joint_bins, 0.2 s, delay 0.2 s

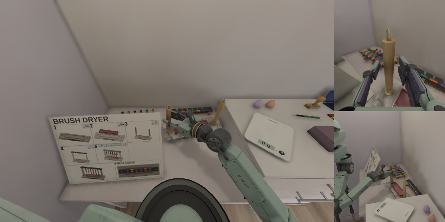R joints 95 66 -91 146 -84 38 -20, 594 114 143, 45 85 -28, 88 -47 -1, 46. Torso joints 610. Base. Camera 234 23 562, 68 20 -71, 28 -96 0

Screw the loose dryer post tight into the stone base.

108 159 151 119 143 150 151 99 128 128 128 128
